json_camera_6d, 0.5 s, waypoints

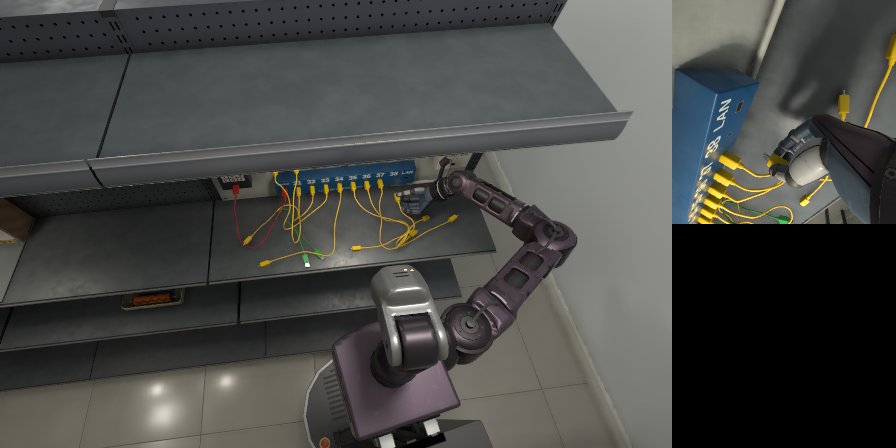R 200 -84 1046, -96 -2 27, 23 47 85, 9, tips 13 28 104, 18 49 106, 4 50 105, -10 45 102, -23 45 92. Base. Camera 2001, -1 -50 -87
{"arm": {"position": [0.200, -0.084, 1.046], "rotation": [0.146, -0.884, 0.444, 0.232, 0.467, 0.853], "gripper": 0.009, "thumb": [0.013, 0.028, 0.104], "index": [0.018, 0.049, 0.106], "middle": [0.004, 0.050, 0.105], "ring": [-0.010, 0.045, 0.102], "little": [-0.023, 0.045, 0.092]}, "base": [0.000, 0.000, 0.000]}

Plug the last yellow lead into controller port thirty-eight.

{"arm": {"position": [0.198, -0.115, 1.066], "rotation": [0.162, -0.900, 0.404, 0.222, 0.432, 0.874], "gripper": 0.000, "thumb": [0.015, 0.049, 0.096], "index": [0.017, 0.036, 0.101], "middle": [0.004, 0.045, 0.103], "ring": [-0.010, 0.042, 0.101], "little": [-0.023, 0.045, 0.092]}, "base": [0.000, 0.000, 0.000]}
